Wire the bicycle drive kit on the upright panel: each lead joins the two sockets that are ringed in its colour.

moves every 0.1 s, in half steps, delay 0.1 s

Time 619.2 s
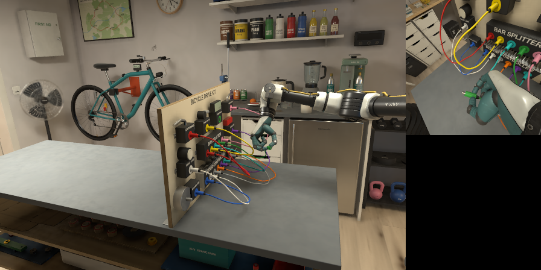C517 R557597508533572439408538495001t518534606i519556608m506545563r490543556l478542551e631556496

R460474508510538494500
R461476509511538496500
R461480509511540496500
R463484508512540497500
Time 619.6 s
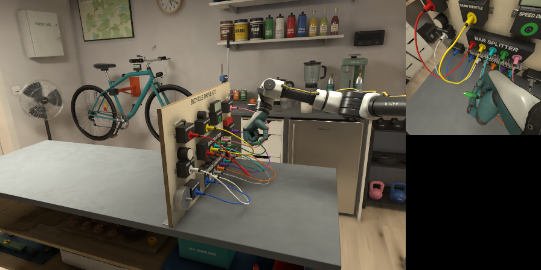C517 R548592511519576438411541522001t518534606i519556608m506545563r490543556l478542551e630556496

R465488507511540498500
R467490508511540498500
R467490508511540498500
R469494507512540500500
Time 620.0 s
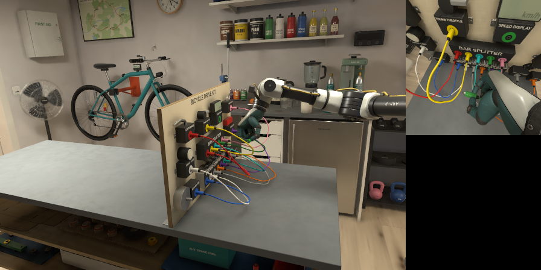C517 R540591513504580440422540548001t518534606i519556608m506545563r490543556l478542551e631556496

R471496506513540502500
R475496508513538502500
R477496509511538503500
R481498507511540503500
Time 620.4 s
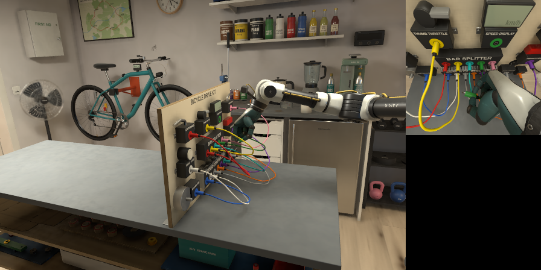C517 R533591515489584448437535570001t518534606i519556608m506545563r490543556l478542551e631558495

R484500508512540504500
R486500508513540506500
R489498509513538506500
R492496510515538505500
